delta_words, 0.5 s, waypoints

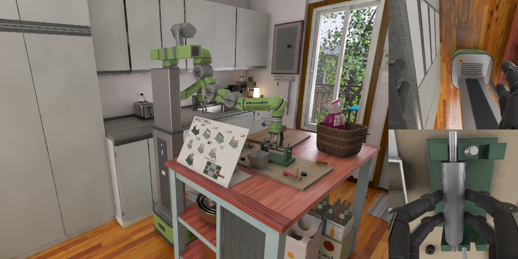R 459 464 1242, 0 100 0, 69 0 72, 24, tips 19 -19 146, 18 21 147, -18 21 146, -18 -20 146. L 47 426 2190, 0 100 0, 64 0 -77, 126, tips 18 74 147, 18 -74 147, -18 -74 147, -18 74 147. Base. Camera 566, -1 27 96, 100 2 0

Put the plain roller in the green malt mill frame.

R up 25 open 16t500489499i500510499m500510499r500490500 L right 0 tipaway 0 B500500500
